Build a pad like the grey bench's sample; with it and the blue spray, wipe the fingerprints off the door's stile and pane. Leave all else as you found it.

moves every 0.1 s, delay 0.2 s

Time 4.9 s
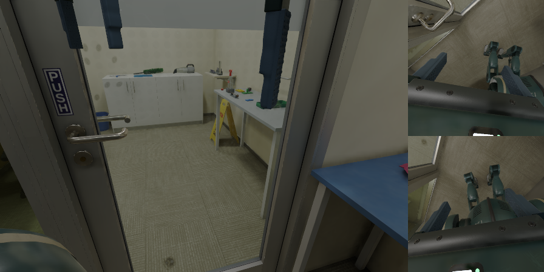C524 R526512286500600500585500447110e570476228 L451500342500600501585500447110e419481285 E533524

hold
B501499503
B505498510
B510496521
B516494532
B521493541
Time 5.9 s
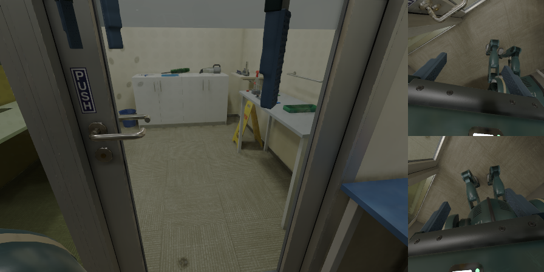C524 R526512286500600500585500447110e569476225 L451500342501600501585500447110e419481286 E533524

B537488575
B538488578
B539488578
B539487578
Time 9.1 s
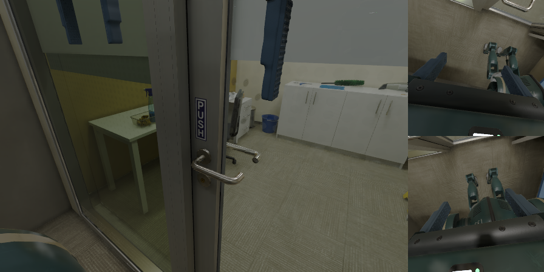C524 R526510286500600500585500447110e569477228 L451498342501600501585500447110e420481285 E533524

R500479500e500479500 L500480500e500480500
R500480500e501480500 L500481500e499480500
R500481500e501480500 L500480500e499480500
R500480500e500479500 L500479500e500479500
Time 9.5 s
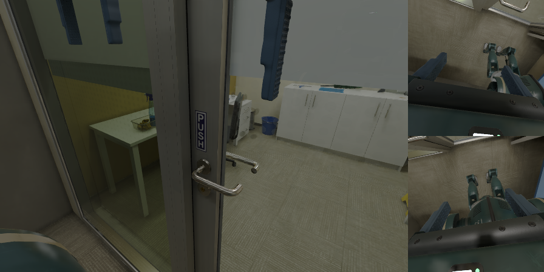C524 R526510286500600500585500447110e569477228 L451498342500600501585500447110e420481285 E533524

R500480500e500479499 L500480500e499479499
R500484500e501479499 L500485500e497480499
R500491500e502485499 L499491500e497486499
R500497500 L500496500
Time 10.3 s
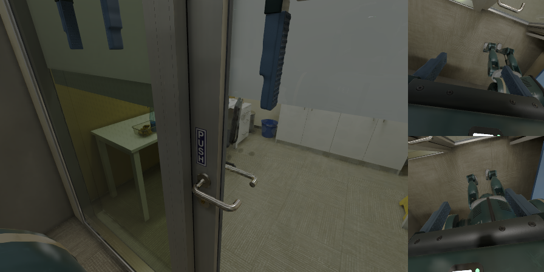C524 R526512286500600500585500447110e570476228 L451500342500600501585500447110e419481285 E533524

E497500
E479501
E452503
E429505
E425505
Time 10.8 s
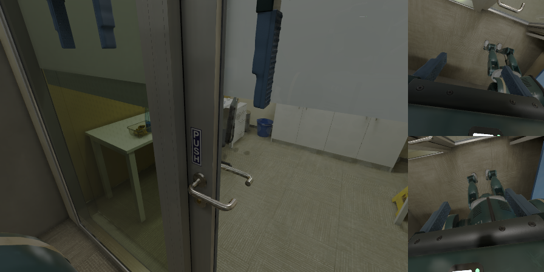C524 R523512287500600500587500451110e570476231 L446500340500600501587500450110e416481281 E530525

E445504
hold
hold
hold
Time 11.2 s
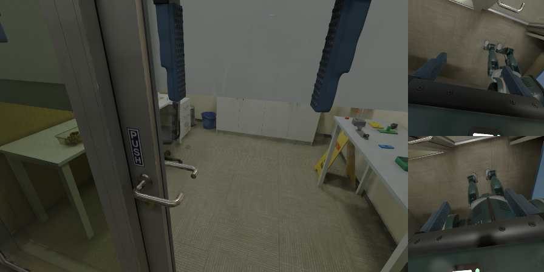C526 R506512292500600500597500477110e566475250 L417499321500600501597500477110e405480256 E514526

hold
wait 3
L499501500
L497505500
L493511500499500499500
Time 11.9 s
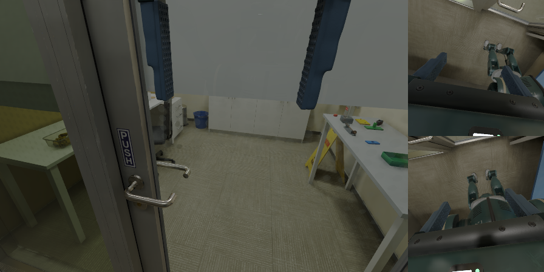C526 R504512292500600500598500480110e566475252 L415499319500600501598500479110e404480254 E513526

L489517500499499498500
L486524500499499498500
L485531500498500497500e482512494
L486538499498501497500e480515494
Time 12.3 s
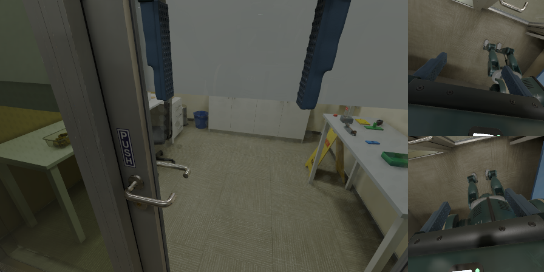C526 R504512292500600500598500480110e566475252 L411505319502600500598498480110e401482253 E513526

L488545499498502496500e477520494
L491552498497503495500e474525496
L497558496497505494500e473529497
L504563494497507493500e473533498
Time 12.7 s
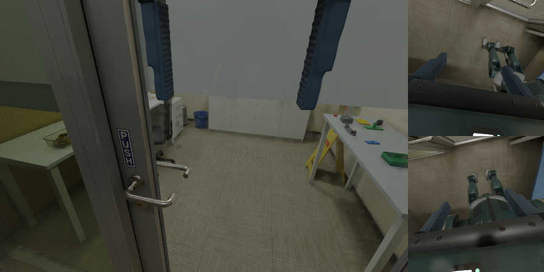C526 R504512292500600500598500480110e566475252 L406523319507600497597492478110e391489250 E513526

L511568493497507493500e473538502
L514570494497506494500e473544507
L513569497496504495500e476548513
L512566501496501498500e481549518
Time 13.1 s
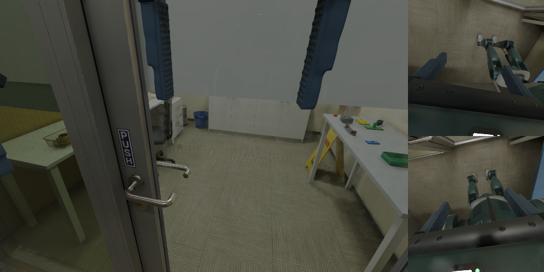C526 R504512292500600500598500480110e566475252 L409552316517598491593481469110e379504250 E513526

L512563504497499500500e486550521
L514561506498499502500e491551523
L516559508498498504500e496552526
L516557509498496505500e501550526
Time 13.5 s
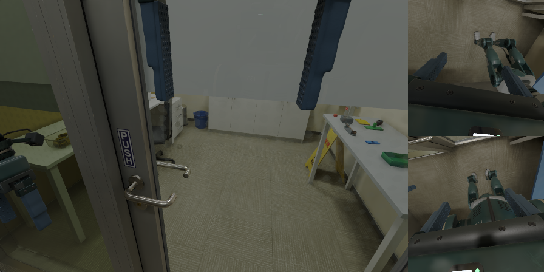C526 R504512292500600500598500480110e566475252 L415581317519597486592477468110e371526257 E513526

L518555510499495506500e504549524
L521552509500496507500e509546524
L525546509502497507500e513543523
L528542509503497506500
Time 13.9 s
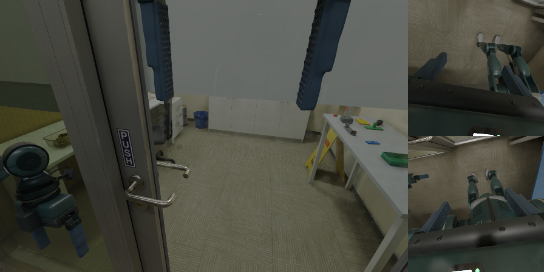C526 R504512292500600500598500480110e566475252 L423606321512598484595484474110e371549268 E513526

L530538507504497505500
L531532506504498504500
L531526505505499503500
L530522504505499503500
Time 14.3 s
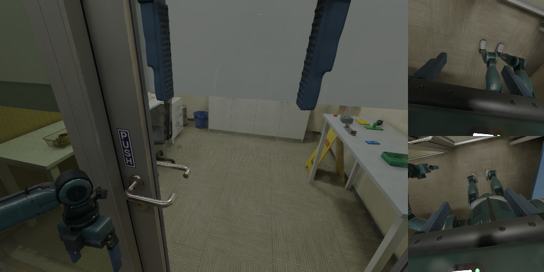C526 R504512292500600500598500480110e566475252 L436624325504599489597493478110e378567278 E513526

L528518503505500502500
L525514503505500501500
L521510502504500501500
L516507501503500501500
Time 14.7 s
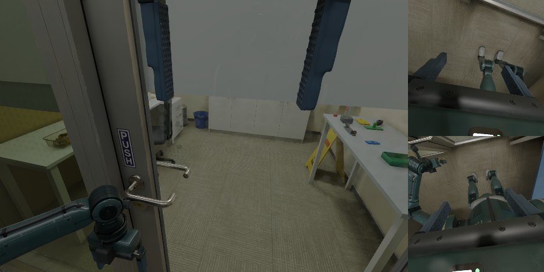C526 R504512292500600500598500480110e566475252 L449633327501600496598498478110e386579284 E513526

L510505501
L505502501
hold
hold
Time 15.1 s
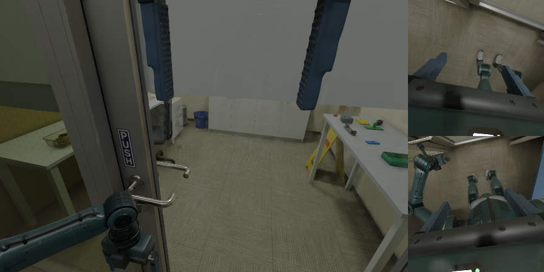C526 R504512292500600500598500480110e566475252 L455636327500600500598500478110e391584286 E513526

R521519501 L503493503506492491460e486491490
R542538503 L506487507512485482460
R550544503 L508483508514482479460
R550544503e546515494 L507483509513482479465
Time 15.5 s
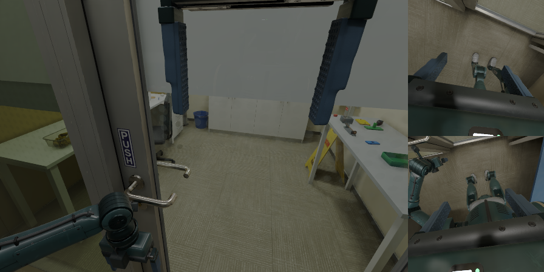C526 R511517292500600500598500480110e570476252 L456634329509599506599492486104e390583285 E513526

R548544504e543516492 L506483510513482479500
R549544503e542519493 L505482510514482479500
R549544503e540522493 L505482510514482480500
R549545503e537525492 L505482510514482480500
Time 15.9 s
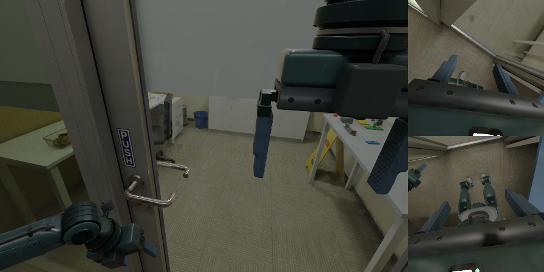C526 R532537294500600500598500480110e591482250 L459626332534589531592462508068e379574274 E513526

R549544503e535527491 L504481510514483479500
R543544500498501501500e533528491 L504480509514483478500
R514543487492508511500e527528495 L505480508513483478500e500521473
R483541473486515521500e524529499 L504480508513483479500
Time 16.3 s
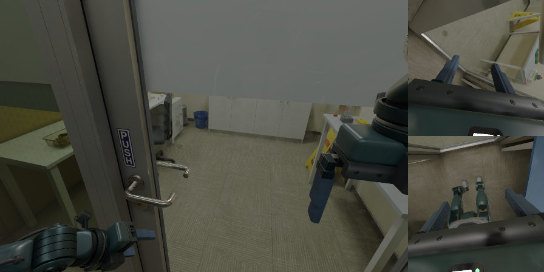C526 R553556295499600500598501479110e608493246 L460618336547566559572433518064e373566265 E513526

R469534469482519523500e521528501 L501480509513482479500
R469528471481522522500e521535502 L500480509514482479500
R472522478480524520500 L499481508514482480500
R474517483479525519500 L499480508514482480500
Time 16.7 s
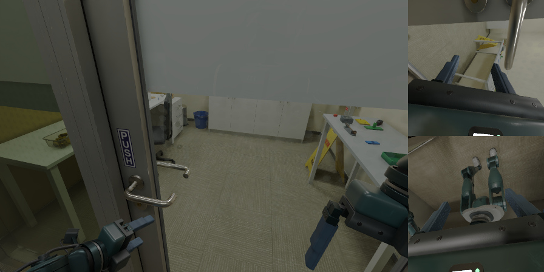C526 R547573284469593482587520455110e619506245 L461609340545537581541410518064e376582250 E513526

R476514489478525516500e513532500 L499481510513482479500
R478513495478525514500 L499484512512483480500
R481513500477526512500 L502489517509489487500
R484514505477527510500e507526500 L505494522504496495500
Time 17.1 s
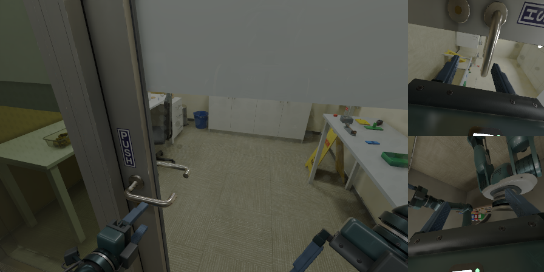C526 R536580278437573472557519420110e626520246 L460600344528507596508400505064e401608230 E513526

R486517509476527507500e506525501 L506498528
R489520513476527505500e504523502 L506500529
R492523516476527504500e502522503 L504500518
R495526517476527502500e500517505 L502500505
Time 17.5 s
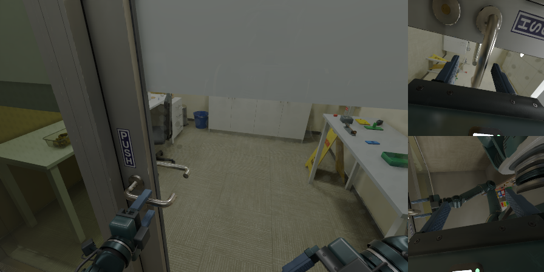C526 R529587280418554479518491402110e629532246 L462598354522500598500400500064e418617233 E513526

R497532518475527500500e498513509 L500500500
R499537520475527499500e496510513
R502542520476527497500e494508516
R504545519476527495500
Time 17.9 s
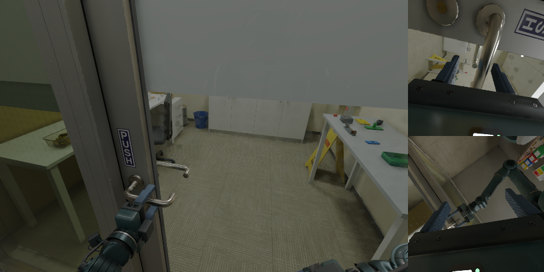C526 R527600288412547496480454413110e629539249 L463598357522500598500400500064e418618239 E513526

R506549518476527494500
R508554517476527493500
R510556515477527491500
R512558513478527490500
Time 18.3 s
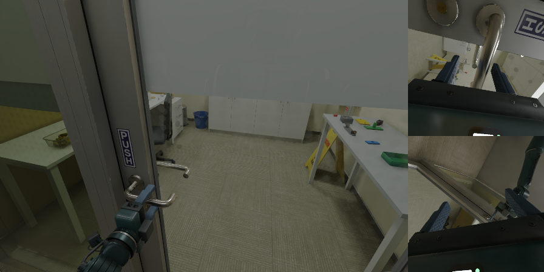C526 R528621297418555512447431451110e625544257 L463598357522500598500400500064e418618239 E513526

R515561510479528488500
R516562506480528486500
R516560506481528486500
R514556506483530487500e471522525
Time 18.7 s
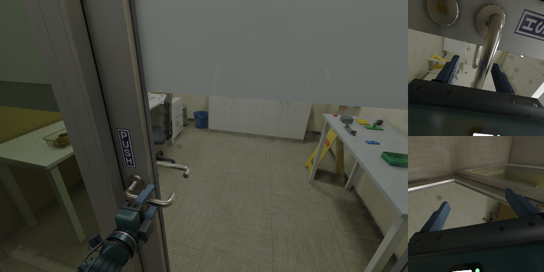C526 R534647302435573521426433502110e617550269 L463598357522500598500400500064e418618239 E513526

R513554504485531487500e473526519
R513552502486531487500e474533513
R512548500487532486500e480539503
R511545496488532485500e485545493
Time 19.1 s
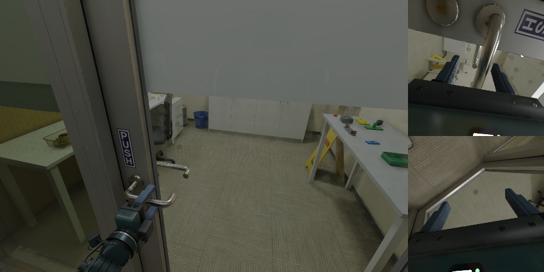C526 R540672304462589524427455552110e604560280 L463598357522500598500400500064e418618239 E513526

R509542493489532485500e486550485
R507538491490533485500e483552481
R504533488492533485500e475544487
R501528486493530485500
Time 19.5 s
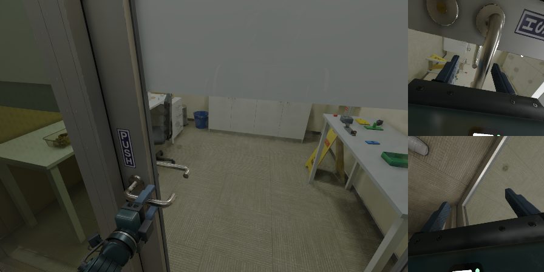C526 R544692302493598517455481587110e597579278 L463598357522500598500400500064e418618239 E513526

R500515492496518491500
R500505498499506497500
hold
hold
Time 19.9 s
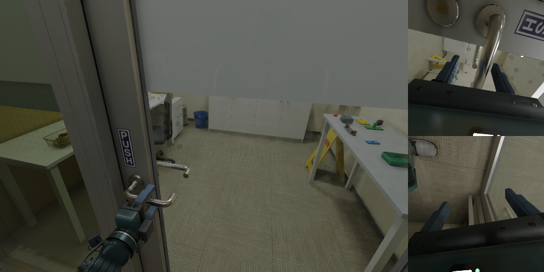C526 R545701298514599507487495599110e586593275 L463598357522500598500400500064e418618239 E513526

R500499500 L500500500500499500460
L500500500500499500460
L500500500500500500460
L500500500500500500462
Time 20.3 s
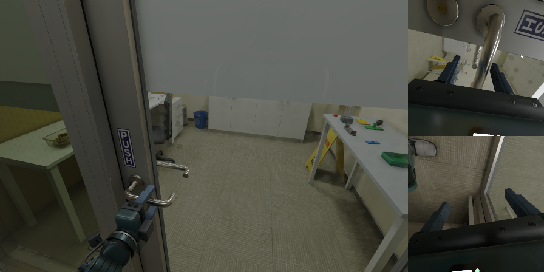C526 R544701298514599507487495599110e586593275 L463598357521500598500400500056e418618239 E513526

hold
hold
hold
L500505500
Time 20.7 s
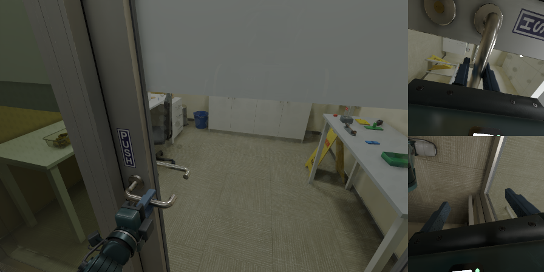C526 R544701298514599507487495599110e586593275 L463597358521499598500400499021e418619239 E513526

L500508500499500501500
L499514500501500509500
L498520500504500518500
L497523500505500522500
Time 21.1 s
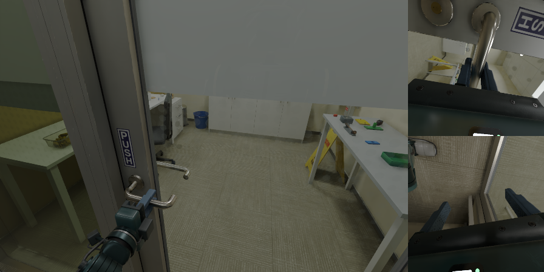C526 R544701298514599507487495599110e586593275 L463597358521498598504400497019e418618239 E513526

L496523501505500523500e495497495
L494523501505500524500
L494522502504500522500
L496517504502500514500
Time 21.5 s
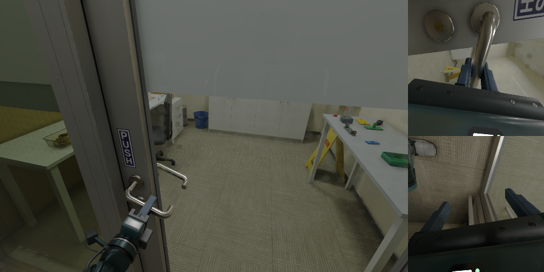C526 R544701298514599507487495599110e586594275 L462603358522496597537408487019e417618238 E513526

L499512508499501505500
L503509517498502501500
L506508529497504498500
L511503544494506490500
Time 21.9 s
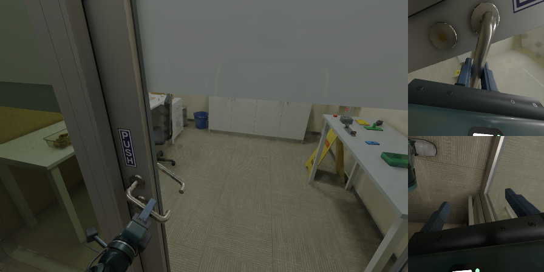C526 R544701298514599507487494599110e586594276 L461606360524495597551416483019e416618239 E513526

L517498555491507481500
L523494567488509475500
L527492576486509473540
L528495580487505477540
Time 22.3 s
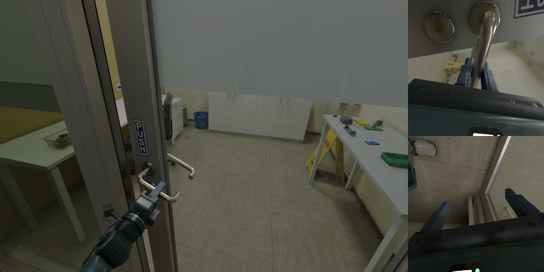C526 R544701298514599507487495599110e586594275 L467602379533496594531406485019e412615258 E513526

L527497579490500483537
L525497567495497490500
L522499556498496496500
L522500547500496499500
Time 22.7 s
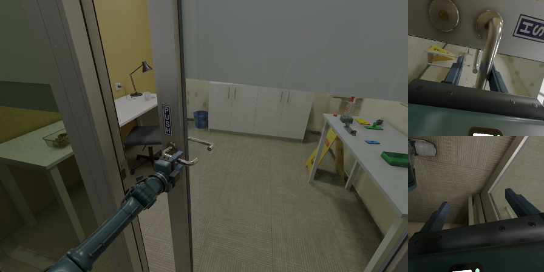C526 R544701298514599507487495599110e586593274 L479598412539500592501400499050e422605290 E513526

L518500536500496500500
L514501523
L508500510
hold
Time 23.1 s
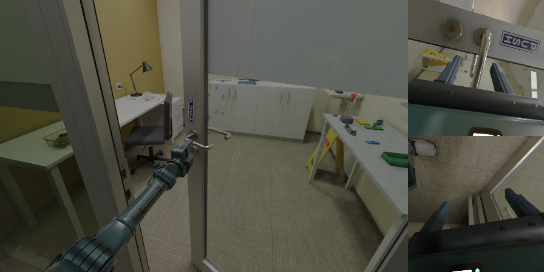C526 R544701298514599507487495599110e586593275 L488598430534499594499400500060e444594306 E513526

hold
hold
hold
hold
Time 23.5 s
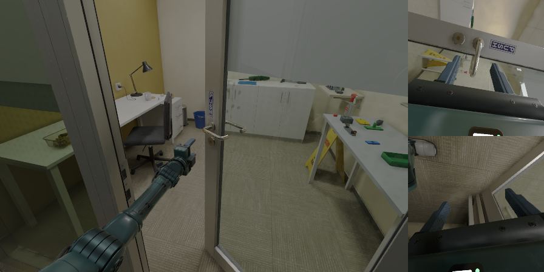C526 R544701298514599507487495599110e586593275 L489598431534500594499400500060e448591308 E513526

R494501505502512504500 L510503481499502500470
R488502509503523507500 L521506462497504501500
R486503511504527509500 L526508451497505501500
R484502512504529511500 L527506449497505500500
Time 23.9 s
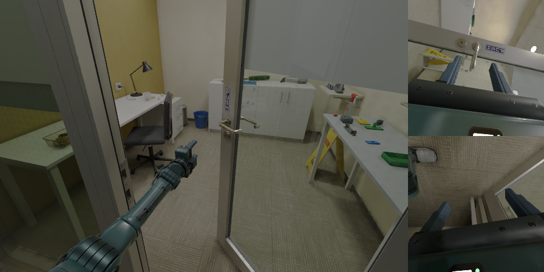C526 R543702299512599507499493600110e586594274 L492599426536501593500400501052e446594306 E513526

R484503513504530511500 L528508448497506500500
R484502513504530510500 L529507448497506500500
R484502513504530510500e496508493 L528508447497506500500e495519471
R484502514505530511500e495509493 L529507447497506501500e496517471
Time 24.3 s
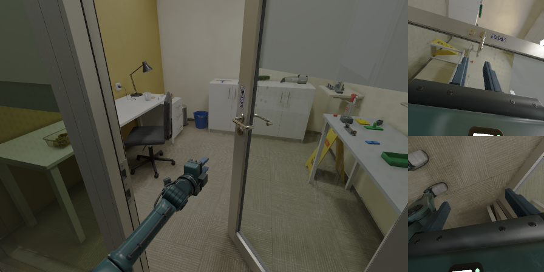C526 R536703305500600510543491590110e585598270 L504602404543506590501400506030e441608292 E513526

R484502514505530511500e494511490 L528507447497506501500e500515471
R484502513504530511500e493512489 L529507447497506500500e503514470
R484501513504530511500e491512489 L528508447497505500500e504513470
R485501514505530510500e490512489 L527508449497505500500
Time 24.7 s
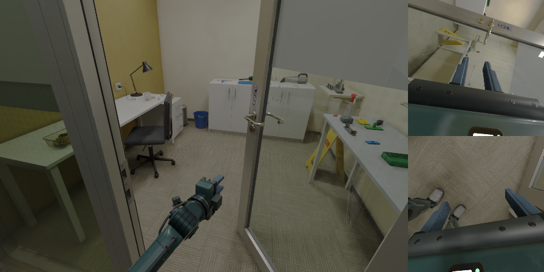C526 R529704311490598518580497560110e583603266 L516605380550510586502401511030e440616278 E513526

R490501510503521507500 L519505464498504500500
R496501504501509503500 L508502485
hold
hold
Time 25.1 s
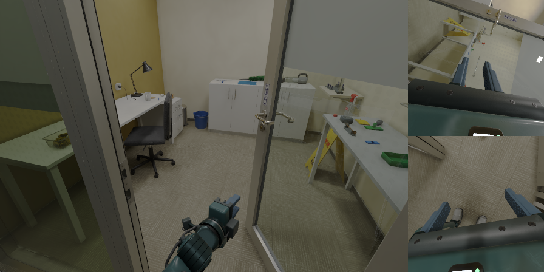C526 R524704316487595527596506528110e579607262 L525608362555513582503401514030e442620266 E513526

hold
hold
hold
B506500499
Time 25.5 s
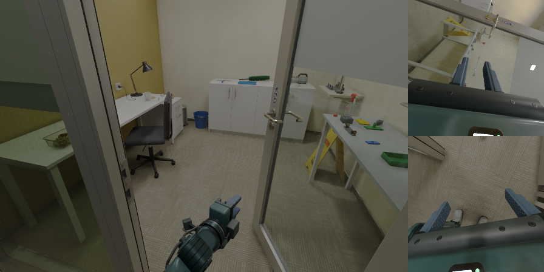C526 R524704316487595527596506528110e579608262 L525608362555513582503401514030e442621266 E513526

B516500499
B527500498
B538499497
B547499496
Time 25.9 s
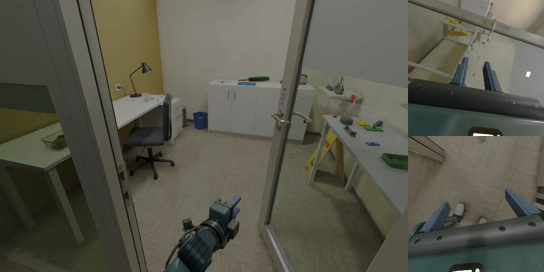C526 R524704316487595527596505528110e578608261 L525608363555513582503401514030e442621265 E513526

B554499495
B560498495
B563498495
B566498494
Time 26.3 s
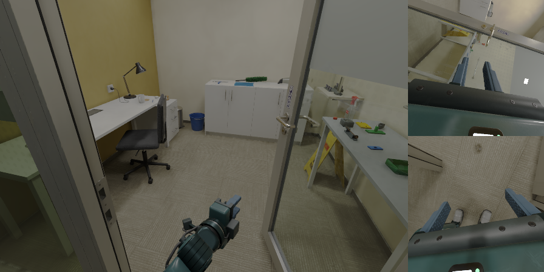C526 R524704316487595527596505528110e578608259 L525608362555513582503401514030e442621263 E513526

B566499494
B563499495
B557499495
B551499495
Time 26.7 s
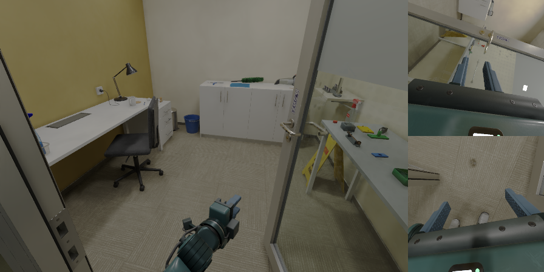C526 R524704315487595527596506528110e578608259 L525608362555514582503401514030e441620262 E513526

B544499496
B535499497
L500499499 B525499498
R500499499 B514500499
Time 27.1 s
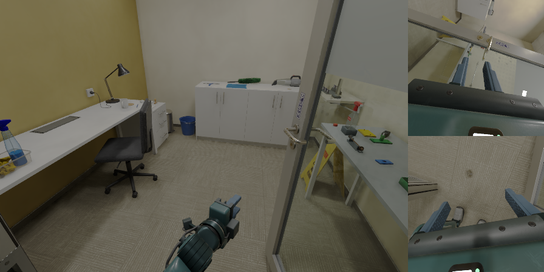C526 R524704315487595527596506528110e578608260 L525608362555514582503401514030e442620264 E513526

hold
hold
hold
hold
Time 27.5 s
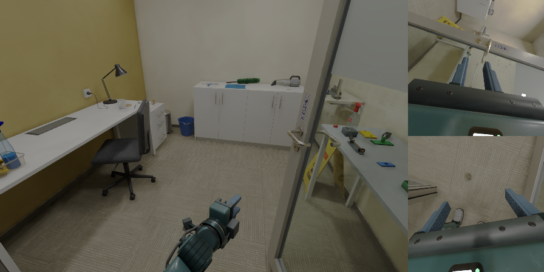C526 R524704315487595527596506528110e579608262 L525608362555513582503401514030e443620266 E513526

hold
hold
hold
B501500501
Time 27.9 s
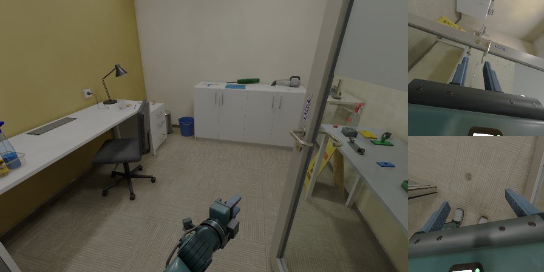C526 R524704315487595527596506528110e579608262 L525608362555513582503401514030e442620266 E513526

B506498504
B513496509
B520495515
B527493520
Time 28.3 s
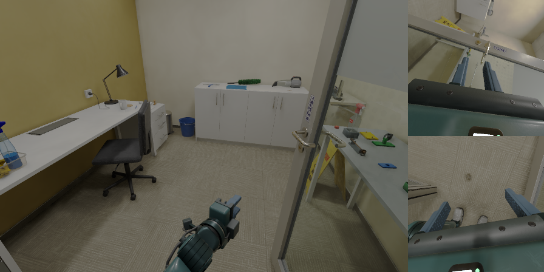C526 R524704316487595527596505528110e579608262 L525608363555513582503401514030e443621266 E513526

B534492525
B540490529
B546489533
B551488537
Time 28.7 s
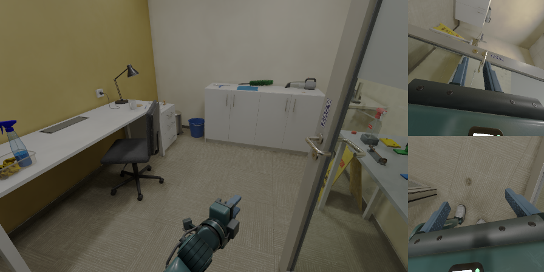C526 R524704316487595527596505528110e578608259 L525608362555513582503401514030e442621265 E513526

B556487541
B560486544
B563486546
B565485547
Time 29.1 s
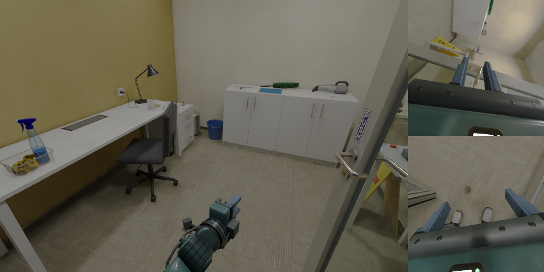C526 R524704316487595527596505528110e578608258 L525608362555513582503401514030e442621264 E513526

B567485549
B569485550
B570484551
B569484550
